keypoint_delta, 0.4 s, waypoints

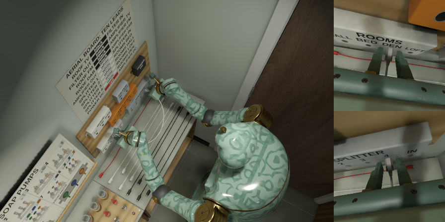R -128 1408 765, -59 75 30, 45 0 89, 28. L -272 1405 508, -59 72 36, 52 0 85, 28. Base. Camera 1593, -2 91 42, 100 2 0

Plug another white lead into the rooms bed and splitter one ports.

R532477488499500502499500502 L528479479498499500498499500 B500500500
